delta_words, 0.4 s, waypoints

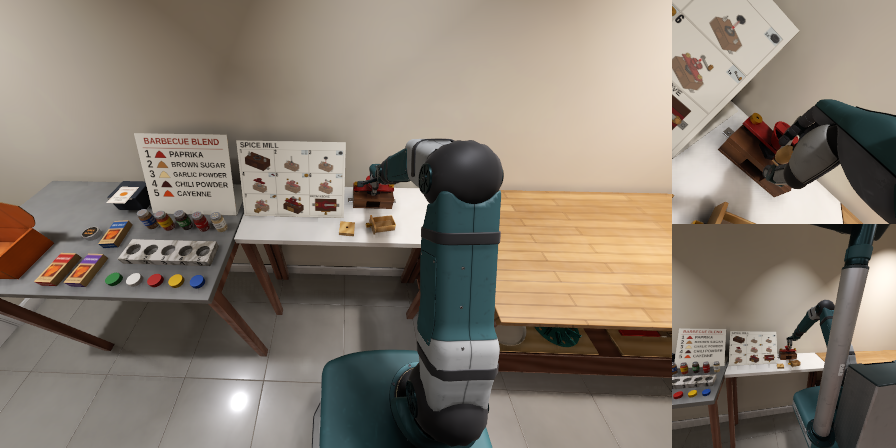R 140 593 700, -1 99 17, -3 -17 98, 21, tips 16 22 124, 15 72 126, 6 43 74. Base. Head 0 49. Camera 747, 0 75 66, 100 0 0

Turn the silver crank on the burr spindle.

R right 39 down 1 away 36 cw 3 close 1t500500500i500500500m500500500 B500500500 E500499
